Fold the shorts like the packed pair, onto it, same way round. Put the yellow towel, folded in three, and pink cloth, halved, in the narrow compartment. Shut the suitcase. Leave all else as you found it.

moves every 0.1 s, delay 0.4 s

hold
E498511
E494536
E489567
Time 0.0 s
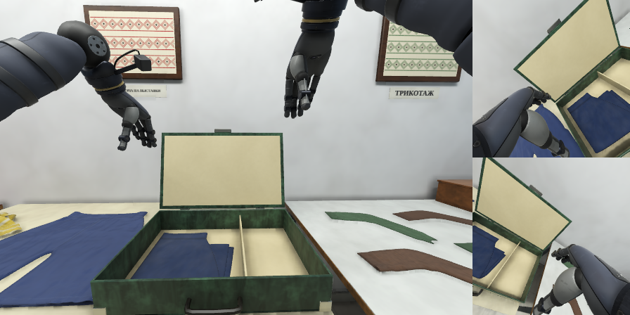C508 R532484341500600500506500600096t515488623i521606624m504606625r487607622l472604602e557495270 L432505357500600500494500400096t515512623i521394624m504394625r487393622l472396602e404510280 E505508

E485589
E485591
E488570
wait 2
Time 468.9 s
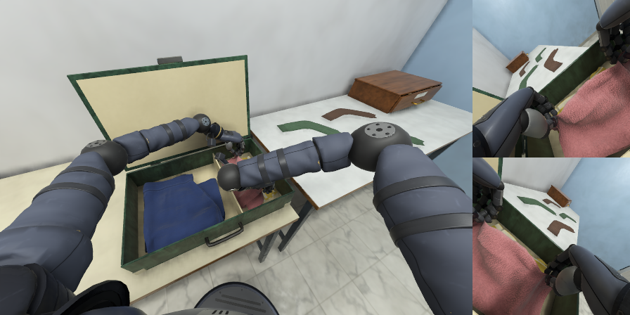C545 R522625339513598513581482555000t514541623i522555626m504555626r488549622l472551610e567550309 L501626383519598501405518474000t517456622i521443625m504446624r487449622l472446609e417571320 E510545

R508510505502501498500 L509508502501500497500
R508509504502501497500 L508508503501499497500
R507509504502501497500 L507507502501499497500
R507508504502501498500 L506506502501499497500
R506508503501501498500 L506505502501499497500
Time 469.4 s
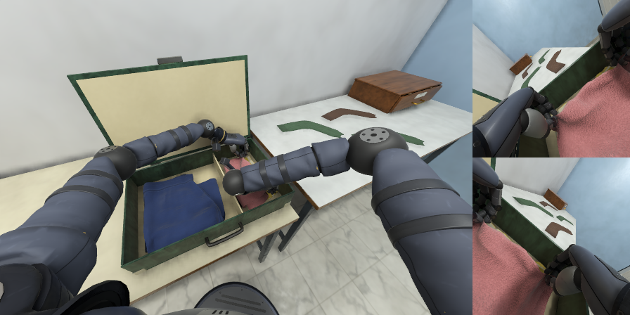C545 R528630342518597516581476554000t514541623i522555626m504555626r488549622l472551610e567552309 L506630385524597503407524473000t517456622i521443625m504446624r487449622l472446609e422576320 E510545

R506508502 L505505502
R504507502501500499500 L505504502501500499500
R504506502501500499500 L504504501501500499500e504501501
R503505501501500498500 L503503501500499498500
R502504501 L502502501
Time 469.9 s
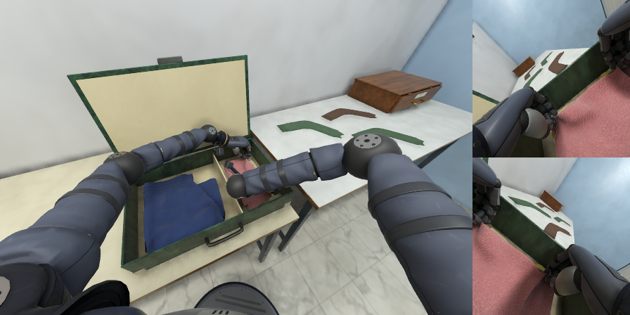C545 R532635344523595519580470551000t514541623i522555626m504555626r488549622l472551610e567556309 L510634387529595505409530472000t517456622i521443625m504446624r487449622l472446609e425580320 E510545

R501502500
hold
hold
R500500500
L500500500
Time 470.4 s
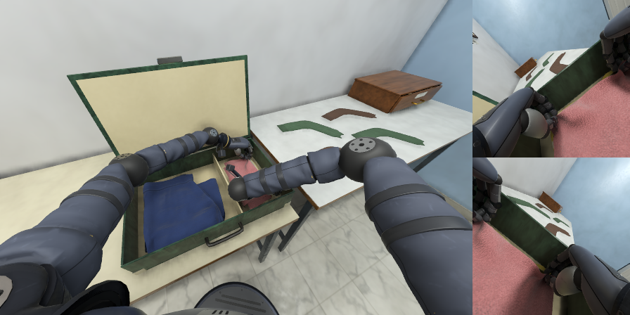C545 R534638345526595520580468551000t514541623i522555626m504555626r488549622l472551610e566558308 L512636388532595506410532472000t517456622i521443625m504446624r487449622l472446609e427582320 E510545

hold
hold
R499500500
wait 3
Rt503515494i499490496m500494497 Lt500491496i499509497m500502499
R501500500t502506498i499495498m500498498r500505500l500504500 L501500500t500492497m500501499
Rt501497500i499502499m500502499r500508500l500506500 L502500501t500496499i499506498m500499500r500498500l500499500
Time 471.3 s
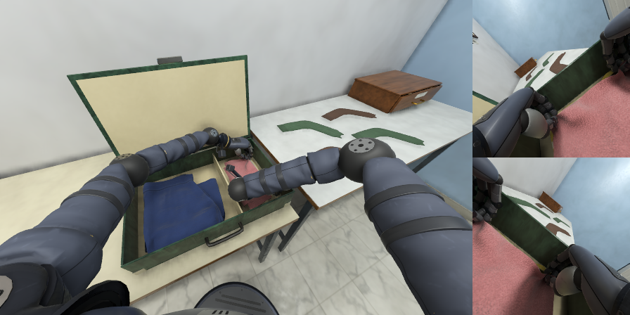C545 R534639345526595520580468551000t514541623i522555626m504555626r488549622l472551610e566558308 L512636388532595506410532472000t517456622i521443625m504446624r487449622l472446609e427582320 E510545

Rt501493502i499504500m500504500r500511500l500508500 Lt499504501i500501499m500496501r500493500l500494500
R501499501t501490502i499507500m500506500r500508500 L502499501t499510502i500497500m500494501r500492500
Rr500506500l500506500 Lt499512502i500495500m500493501r500491500l499492500
Ri500504500m500504500r500504500l500507500 L501500500t499510502i500494501r500494500l500493500
R501500500t500497500i500503500m500503500r500503500l500506500 L501500500t500506501i500496501m500496501r500495500l501494500
Rt500497499i501503500m500503500r500503500l500505500 Lt500504500i500497500m500497500r500496500l501496500
Lt500502500i500498500
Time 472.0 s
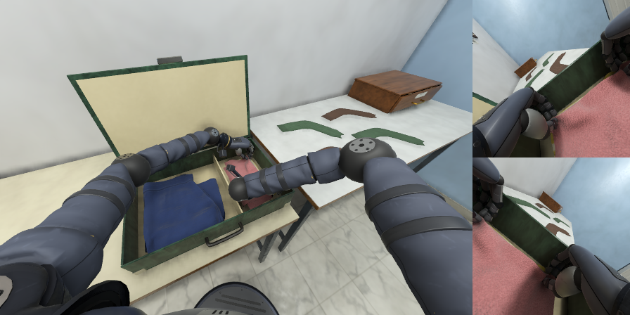C545 R534639345526595520580468551009t515535624i521559625m504559625r488559622l472559610e567558308 L513636388532595506410532472002t516460623i521443624m504443625r487443622l472441609e428582320 E510545

Rt500499500i500501500 Lr500499500
R501499500t500499500i500501500m500502500r500501500 L500499500m500499500l500499500
R501497500m500503500 L501498500
R500495500m500503501r500501500l500501500 L500496500i500499500r500499500
R500492500500500501500m500504501 L500493500500501501500
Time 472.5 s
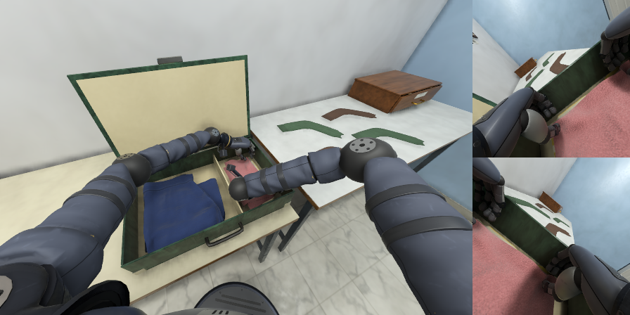C545 R534639345526595520580467551020t515529624i521565625m504564625r488565622l472567610e567558308 L514636388532595506410532472021t515471624i521435625m504436625r487435622l472433609e429582320 E510545

R500490500t500499500 L500490500t500501500m500499500l500499500
R500488499499500501500 L500488500
R500487499t500499500i500501500m500504500r500501500l500501500 L499487500500500501500t500502500i500499500m500499500r500499500l500498500
R499484499499499501500 L499485500500501502500t500501500m500499500l500499500
R498482498499498502500t500498500i500502500r500502500l500502500 L498483500499501502500t500502500i500498500m500498500r500498500l500498500
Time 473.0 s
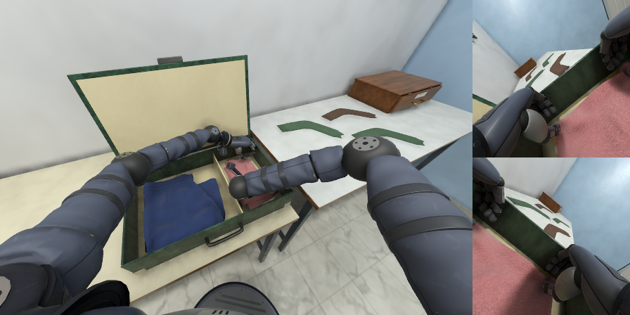C545 R534636345525595520580468551022t515528624i521565625m504565625r488566622l472568610e568557308 L514634388531595506409532472022t515471624i521435625m504435625r487434622l472432609e428581321 E510545

R497480496499499502500m500499500 L496481499499501502500t500501500r500499500l500499500
R496478495498499502500i500502500m500499500r500502500l500502500e504484499 L495479500500501502500t500502500i500498500r500498500l500498500e494483503
R495476495498499502500e505481498 L493478500499501502500t500501500m500499500r500499500
R495477494499499502500t501498500i500502500m500501500r500502500l500502500 L494478500499502502500t500502500m500499500r500498500
R496481495499499502500r500501500 L495482500499502502500i500499500m500499500r500499500l500499500
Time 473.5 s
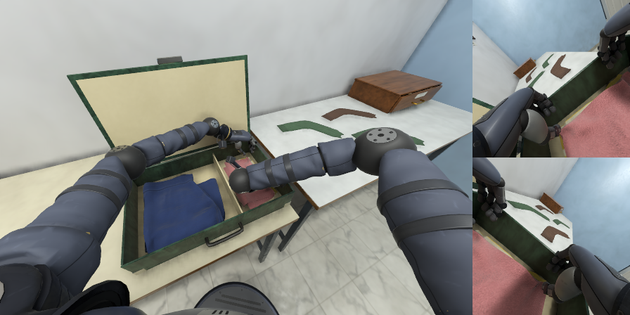C545 R533628344522596519580471553027t514527624i521567625m504569625r487567622l473570610e570552308 L513626388529596505408529473026t515474624i521433625m504433625r487432622l472430609e426576322 E510545

R497485497499499502500 L496485500500501502500
R498492498499499501500 L497492500
hold
L500500500
hold
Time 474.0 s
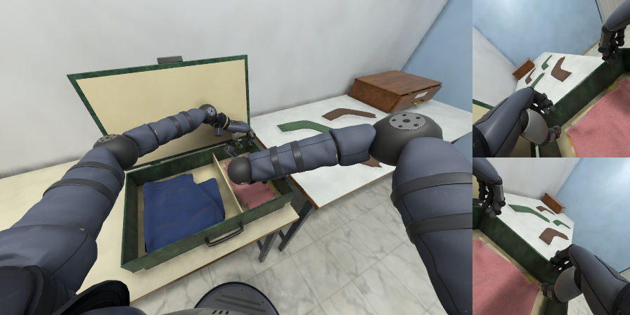C545 R531616342518597517580475555030t515524624i521569625m504569625r487570622l473572610e573544307 L510614388525597503406525475030t515476624i521431625m504431625r487430622l472429609e424568323 E510545

R501499500
R504495500500498500500 L500499498499500501500
R507490500500496500500 L499497497499499502500
R510487499500496500500 L499496496500499503500
R512485499500496500500 L499496495500499502500
R514484499500495500500 L498496494499499502500
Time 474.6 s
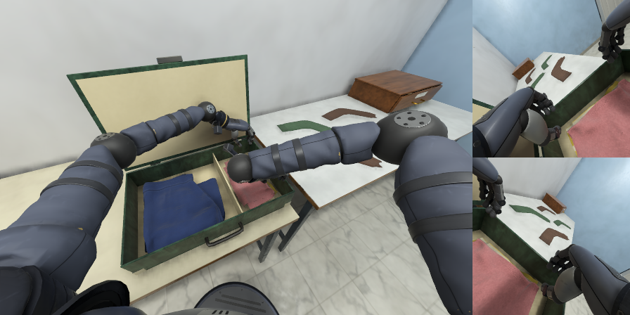C545 R530615341518597517580476555030t515524624i521569625m504569625r487570622l473572610e574543307 L509613388524597503406524475030t515476624i521431625m504431625r487430622l472428609e423567323 E510545

R514485499500495500500e519485491 L497496494499499502500
R515487499500495500500e516487491 L498497493499499502500
R516490499500495500500e518489490 L498499492499498503500
R517494498500494500500 L499500489499498504500
R520495498499492500500 L499499486500498504500
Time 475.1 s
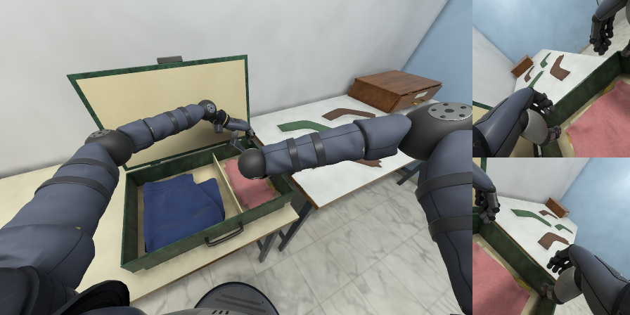C545 R536608341517597518575476562030t515524624i521569625m504569625r487570622l473572610e582537304 L508612386520598502406520473030t515476624i521431625m504431625r487430622l472428609e421564323 E510545

R523496497499491500500 L500501481499498504500
R526496496499491500500 L501502476499498504500e491487498
R528497495499491500500 L501502472499498505500
R529497494500491500500e533495472 L502503469499498505500
R530497494500490499500e533496469 L503504466499499504500
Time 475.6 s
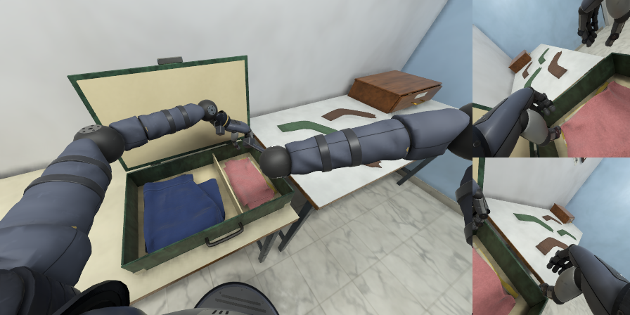C545 R544604341515597519568476569030t515524624i521569625m504569625r487570622l473572610e594532297 L507612381515599501406515470030t515476624i521431625m504431625r487430622l472428609e418560322 E510545

R530497494499490499500e534499466 L502504466499499504500
R530497494499491500500e532502464 L502504466499498505500
R529498494499491500500e529503463 L503505466499498505500
R527499494499491500500 L503505468498498504500
R524498494500491500500e525513463 L503505471498498504500
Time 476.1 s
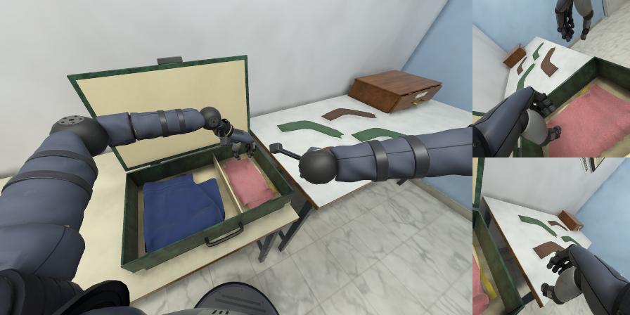C545 R559601339511597520555477580030t515524624i521569625m504569625r487570622l473572610e612529283 L507613367507600500406507467030t515476624i521431625m504431625r487430622l472428609e413554321 E510545

R520498495500491500500e522518465 L502506475499498505500
R517499497499491500500 L503506478499498505500
R513500498499491500500 L502508482499498504500
R508499499499492500500e509510481 L501509485499499502500
R503499499500495500500 L500510486499499502500
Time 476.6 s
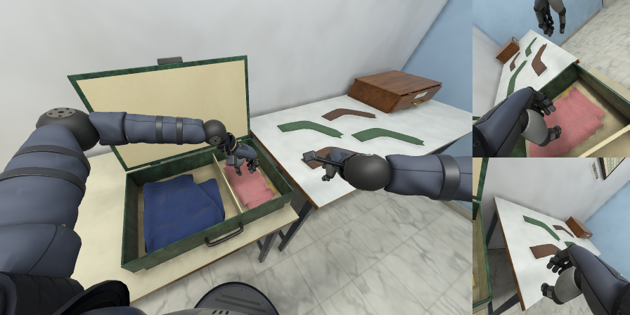C545 R575600335508598521538478590030t515524624i521569625m504569625r487570622l473572610e628533263 L509616347498600498407497463030t515476624i521431625m504431625r487430622l472428609e412549320 E510545

L501511487499499502500
L501512488499499502500
L501512489499499502500
L501510492499499502500
R500500500 L501507494499499502500
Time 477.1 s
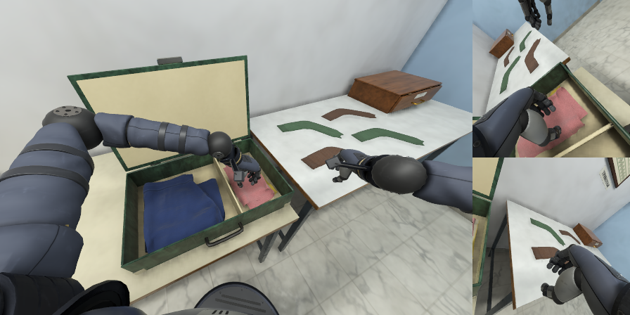C545 R581600334505598520524479595030t515524624i521569625m504569625r487570622l473572610e634539251 L509620337491600497409491460030t515476624i521431625m504431625r487430622l472428609e414549321 E510545

L501504496
hold
hold
hold
hold
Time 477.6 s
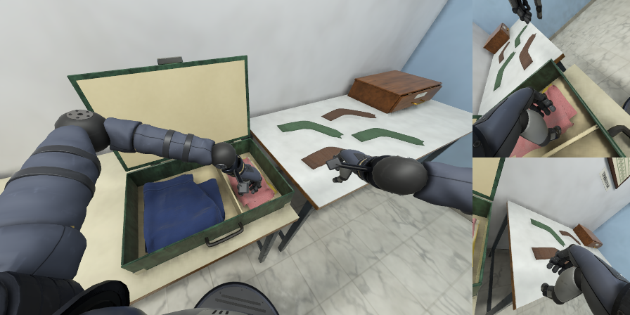C545 R581600334505598521524479595030t515524624i521569625m504569625r487570622l473572610e635539251 L510626332488599495410487458030t515476624i521431625m504431625r487430622l472428609e417551322 E510545

hold
Lt515494500i501489501m500495501r500499500
Lt540475492i502464497m500474504r499488502l499496500
Lt550455477i504440482m500443496r498460499l495482497
Lt535442461i505443474m500429480r497445489l491467490
Lt502441455i503464476m500451479r496442474l490459481
Lt488461469m501478485l493469481
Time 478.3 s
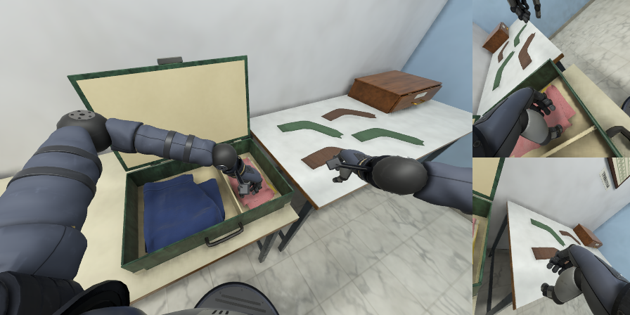C545 R581600334505598521524479595030t515524624i521569625m504569625r487570622l473572610e635539251 L510626332488599494410486458031t518475625i521428626m504430626r487430622l472428609e417552322 E510545

Lt490484487i500496496m501491491r499490492l498487490
Lt500502502i497506507m500502501r500501501l499495495
Lt498514510i491537525m499536518r501523515l500506504
Lt489528514i490569528m500587507r504572512l505540515
Lt476539509i495581515m502593470r507594476l514574497
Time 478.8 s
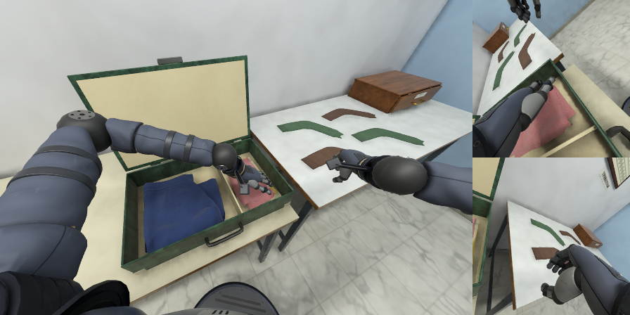C545 R581600334505598521524479595030t515524624i521569625m504569625r487570622l473572610e635539251 L510626332488599495410486458027t560398574i526359599m504353609r482358601l461382590e417552322 E510545

Lt466544496i499554502m502562452r506570450l516569467
Lt475531494i502530495m502521465r503527454l504538459
Lt486516494i501508498m501504488r501503480l505509473
Lt496505498i500504499m500501494r500500494l503500491
L499501500t497503498i500504499l502500496
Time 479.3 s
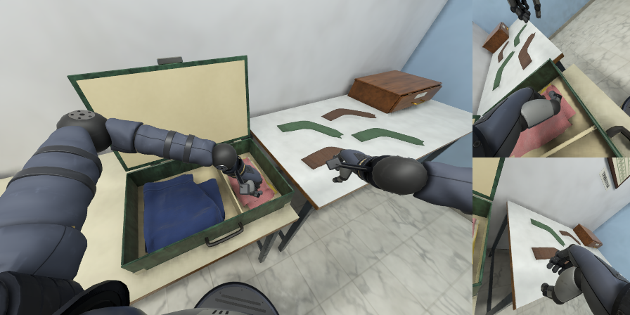C545 R581600334505598521524479595030t515524624i521569625m504569625r487570622l473572610e635539251 L510626332488599495410486458000t542430588i516435628m505448600r488449600l473440598e417552322 E510545

L498505500501500501500i500503499
L497509499502501503500i500501500e504501502
L497513499503501503500i500499501e505502502
L497515499504500503500e504505501
L496516499503500503500e502507501
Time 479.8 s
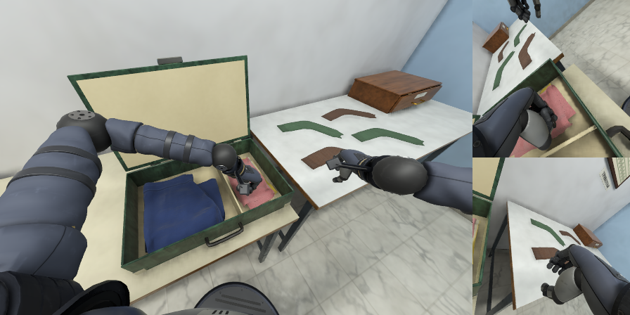C545 R581600334505598521524479595030t515524624i521569625m504569625r487570622l473572610e634539251 L510627332488599495410486458000t523454581i517452625m506457575r490460566l477462560e417552322 E510545

L496516500503501502500e504506501
L496515499503501502500e504506501
L498512499503501502500e505507501
L499510499502500502500e503506501
L499509500501500501500e502507500
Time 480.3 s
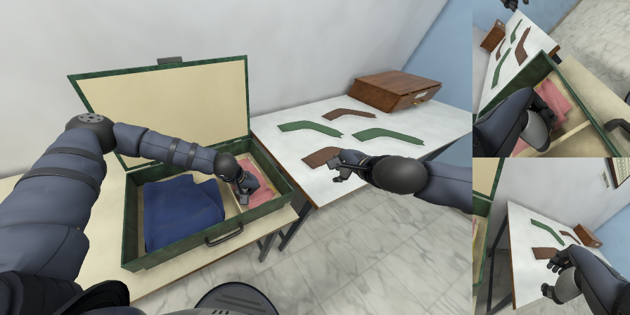C545 R581600334505598521524479595030t515524624i521569625m504569625r487570622l473572610e634539251 L508634332482598500411484458000t521456580i518454624m506457575r490460566l478461559e419554323 E510545

L499508500
L498509499
L497509499t501500500
L496510499
L495511499
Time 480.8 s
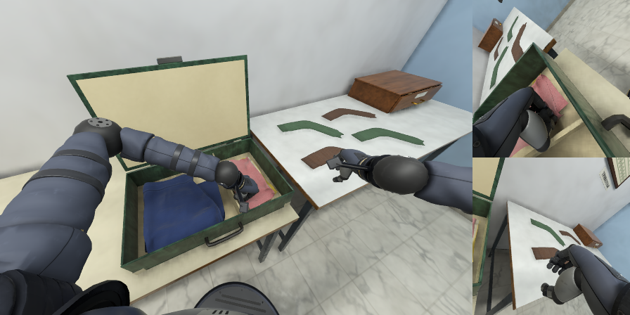C545 R581600334505598521524479595030t515524624i521569625m504569625r487570622l473572610e634539251 L507639332479598504411483459000t521456580i518454624m506457575r490460566l478461559e421557324 E510545

L495511499i499497501
hold
hold
L494510498i499494502
hold
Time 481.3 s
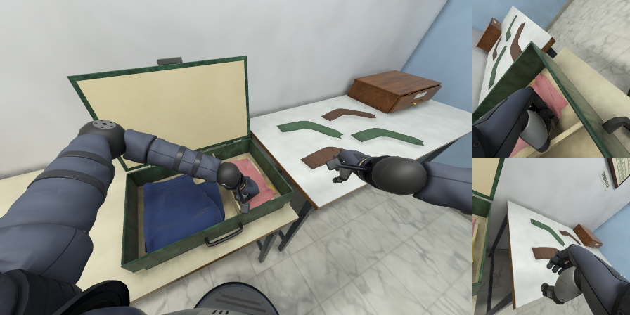C545 R581600334505598521524479595030t515524624i521569625m504569625r487570622l473572610e634539252 L507641332478597504411482459000t521456580i518456623m506457575r490460566l478461559e422558324 E510545

L494509498t502500501i499493502
L495505499
L496500499
L498494498i499493502
L499489499i498493502
L500488500i499495502
L501490501500501499500t499500500i500498501
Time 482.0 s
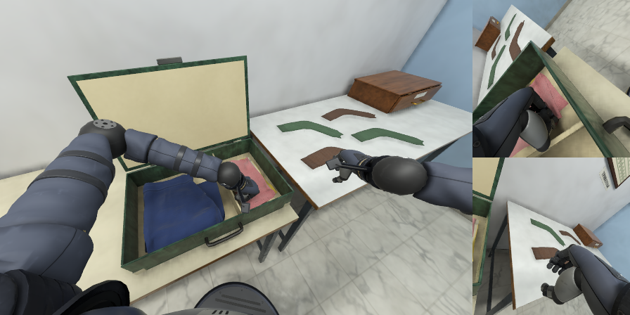C545 R581600334505598521524479595030t515524624i521569625m504569625r487570622l473572610e634539251 L507641332477597503411481459000t521456580i518456623m506457575r490460566l478461559e422558324 E510545

L501495501499507498500i500501500
L500498500498514498500i500503499e496492499
L499500500498517497500
L499500501498518497500i500501500
L499500500497518497500
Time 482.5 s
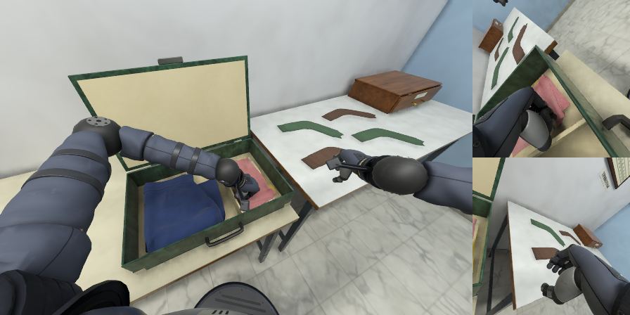C545 R581600334505598521524479595030t515524624i521569625m504569625r487570622l473572610e635539251 L507637332479598504411482459000t522456581i517449625m506457575r490460566l478461559e421556324 E510545

L500500501497518497500
L500500501497518497500
L499500501498517498500
L499501501498517498500
L499501500497518497500e498512499
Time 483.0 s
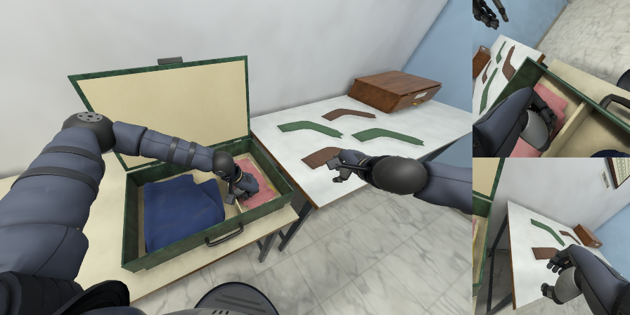C545 R581600334505598521524479595030t515524624i521569625m504569625r487570622l473572610e635539251 L508636332485599505402486489000t521456581i517452624m506457574r490460566l478461559e418553323 E510545

L499501500497518497500
L499500501498518497500
L499501501498518497500
L500501500498518497500
L500501500498518497500
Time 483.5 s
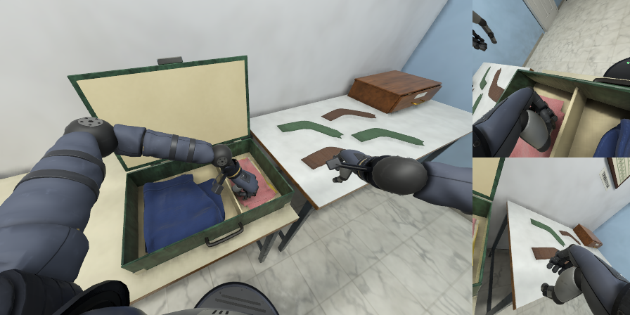C545 R581600334505598521524479595030t515524624i521569625m504569625r487570622l473572610e635539251 L508637332492600504403491522000t521456581i517453624m506457574r490460566l478461559e417556322 E510545

L500501501497518498500e510508502
L499501501497518498500
L499501501498518498500
L499501501498518497500
L500501500498516497500
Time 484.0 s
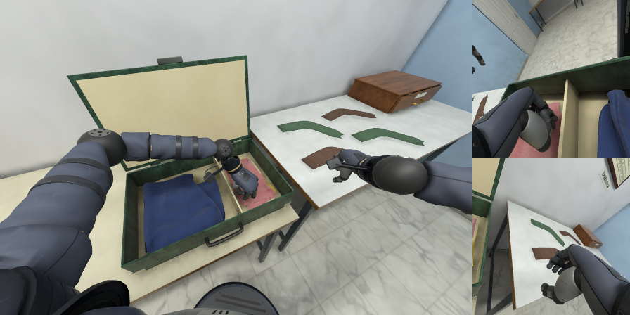C545 R581600334505598521524479595030t515524624i521569625m504569625r487570622l473572610e635539251 L508637333499600502416498554000t521456581i517453624m506457574r490460566l478461559e419564322 E510545

L500503500498510499500
L500504500
L500506499
L499508499e501500500
L499509499
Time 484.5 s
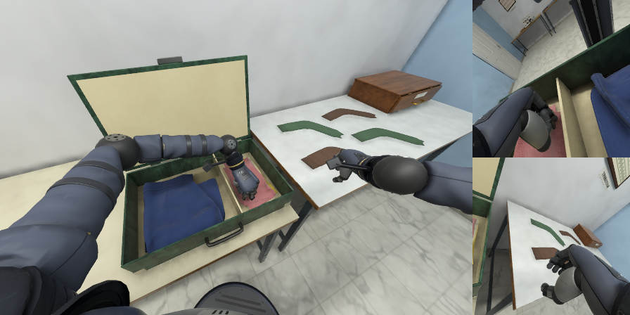C545 R581600334505598521524479595030t515524624i521569625m504569625r487570622l473572610e635539251 L507637333503600497438505578000t521456581i517453624m506457574r490460566l478461559e426569323 E510545

L500509499
L500508499
L500506500
L500503500
hold
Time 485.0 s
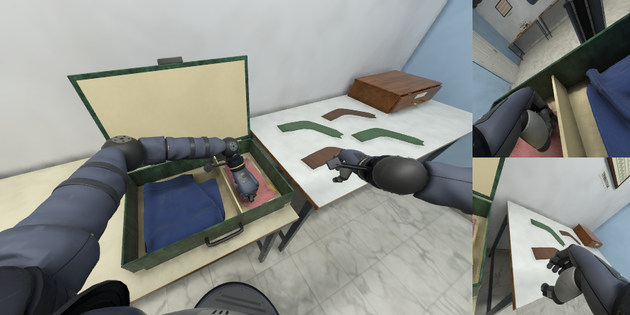C545 R581600334505598521524479595030t515524624i521569625m504569625r487570622l473572610e635539251 L507641333503600495440505580000t521456581i517453624m506457574r490460566l478461559e428570324 E510545

hold
L500501500i500498501
hold
L500502499i500497501
Li499497501
L500502498
L500502498
L501502497i499496501
